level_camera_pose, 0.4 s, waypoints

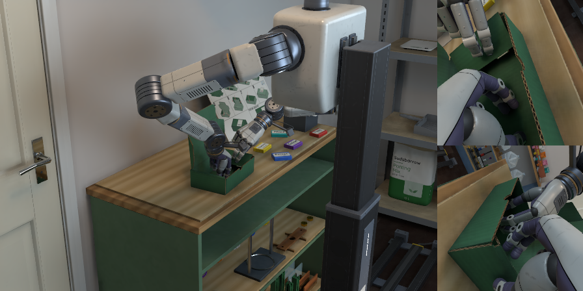R 69 839 1962, -54 84 6, -38 -18 -91, 36, tips 15 22 124, 24 75 125, 6 71 125, -10 40 61, -21 40 55. L 7 875 1841, -9 100 -4, -32 -6 -95, 31, tips 15 -24 124, 23 -70 125, 6 -71 125, -10 -40 66, -22 -39 60. Base. Camera 903, 0 38 93, 100 0 0
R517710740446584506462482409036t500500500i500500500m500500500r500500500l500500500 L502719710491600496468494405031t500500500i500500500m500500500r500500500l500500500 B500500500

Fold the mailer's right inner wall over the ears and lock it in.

R516715742456586525451500413016t501514497i499492499m500494498l500500499 L501722708490599493468490406030t499500500i501501501
